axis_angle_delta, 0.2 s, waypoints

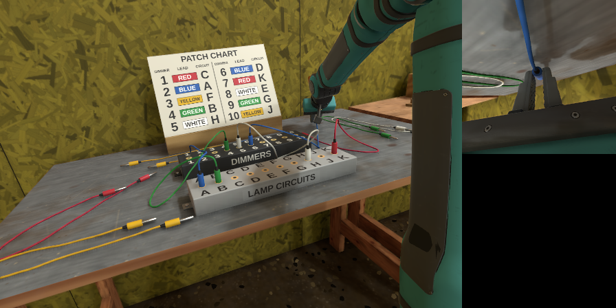R 696 -446 31, 56 -44 -71, 62 79 0, 12. Camera 4 355 312, 81 -46 -36, -53 -84 -11

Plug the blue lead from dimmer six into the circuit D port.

position: -0.6 0.8 6.7; rotation: 0.59 0.66 -0.47 11.8; gripper: 0.0
